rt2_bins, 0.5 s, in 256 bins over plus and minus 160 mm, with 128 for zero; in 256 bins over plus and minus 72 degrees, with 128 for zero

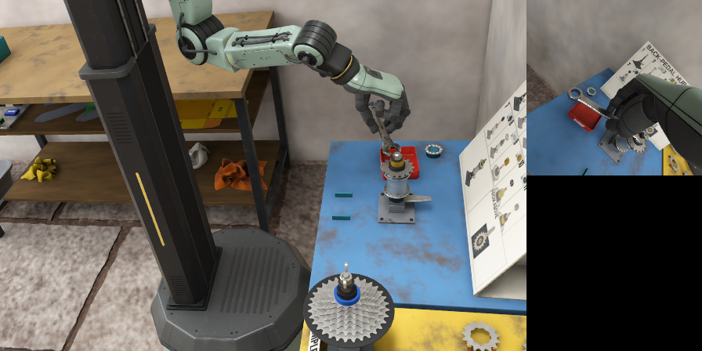R 514 -155 979, 4 -1 -100, 98 18 4, 12, tips 19 41 149, 30 71 150, 8 72 150, -14 51 67. Base. Camera 491 -1179 1679, -20 76 -62, 98 14 -14

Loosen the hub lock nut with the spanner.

0 131 123 128 128 128 128 255 128 128 128 128 128 128 128 127 127 128 128 128 128 128 128
